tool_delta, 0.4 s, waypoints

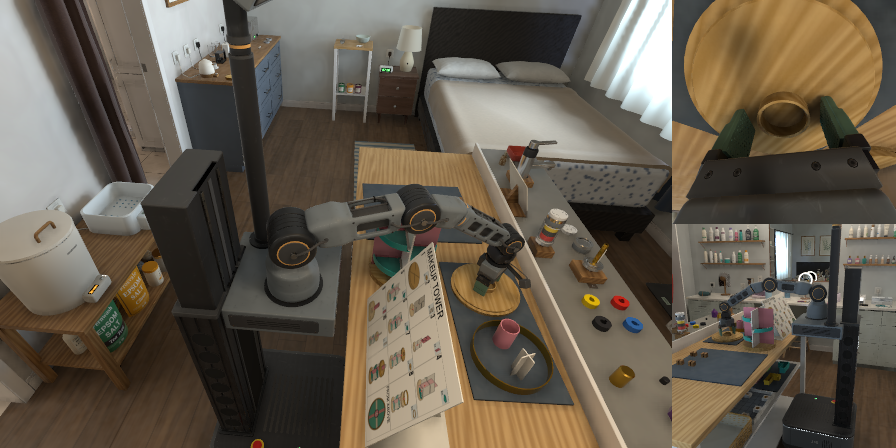R 516 857 760, 0 100 0, -73 0 -68, 82. Base. Camera 900, 2 64 77, 100 -3 0

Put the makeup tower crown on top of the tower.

R500500502500500500460 B500500500
